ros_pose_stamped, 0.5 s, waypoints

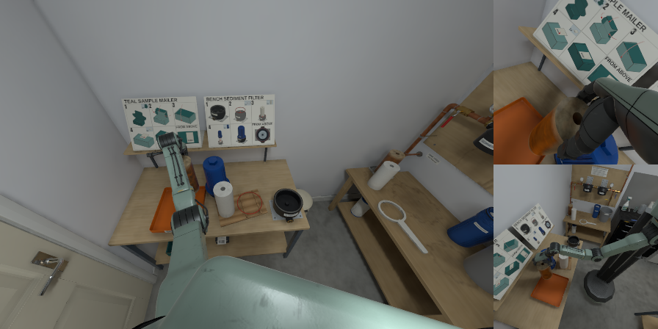R 579 -600 371, 0 1 -100, 52 -85 -1, 103, tips 20 -4 148, 28 117 150, 5 119 150, -16 111 145. Base. Head -75 46. Camera 53 -80 1020, 18 -67 -72, -96 -27 0
pose: {position: {x: 0.5788, y: -0.6002, z: 0.3707}, orientation: {x: -0.962, y: -0.272, z: 0.000, w: 0.006}}
gripper: {position: 0.1026}
thumb: {thumb_x: 0.0198, thumb_y: -0.0037, thumb_z: 0.1485}
index: {index_x: 0.0277, index_y: 0.1174, index_z: 0.1496}
middle: {middle_x: 0.0052, middle_y: 0.1186, middle_z: 0.1497}
ring: {ring_x: -0.0160, ring_y: 0.1114, ring_z: 0.1455}
base: {forward: 0.0000, left: 0.0000, turn_left: 0.000}
head: {pan: -1.301, tilt: 0.801}

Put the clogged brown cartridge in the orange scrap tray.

pose: {position: {x: 0.5861, y: -0.6058, z: 0.3069}, orientation: {x: -0.962, y: -0.272, z: -0.003, w: 0.000}}
gripper: {position: 0.0880}
thumb: {thumb_x: 0.0210, thumb_y: 0.0415, thumb_z: 0.1465}
index: {index_x: 0.0264, index_y: 0.0881, index_z: 0.1506}
middle: {middle_x: 0.0057, middle_y: 0.1037, middle_z: 0.1496}
ring: {ring_x: -0.0152, ring_y: 0.1082, ring_z: 0.1455}
head: {pan: -1.298, tilt: 0.802}
